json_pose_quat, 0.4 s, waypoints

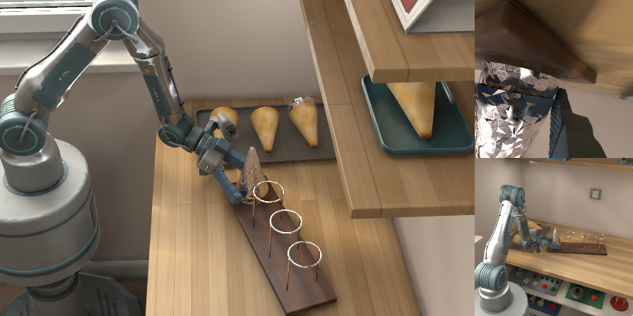R 592 -214 48, 73 -58 -37, 64 77 6, 90. Base. Camera 149 -1480 1291, 22 72 -66, 96 -29 0
{"arm": {"position": [0.592, -0.214, 0.048], "rotation": [0.535, 0.299, 0.772, -0.166], "gripper": 0.090}, "base": [0.000, 0.000, 0.000]}

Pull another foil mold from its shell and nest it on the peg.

{"arm": {"position": [0.586, -0.208, 0.054], "rotation": [0.535, 0.300, 0.773, -0.162]}}
